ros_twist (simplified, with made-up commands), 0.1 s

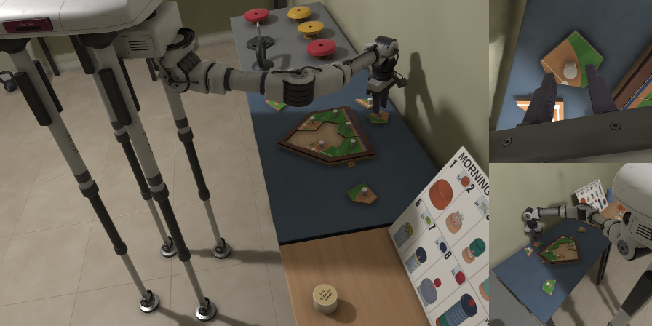R 845 205 52, 0 0 -100, -59 -81 0, 34. Base. Camera 717 -1081 929, -22 73 -65, 97 18 -14

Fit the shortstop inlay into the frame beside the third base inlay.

twist: {linear: {x: -0.001, y: -0.004, z: -0.079}, angular: {x: 0.02, y: 0.03, z: 0.00}}
gripper: {position: 0.000}
cmd_vel: {linear: {x: 0.000, y: 0.000}, angular: {z: 0.00}}
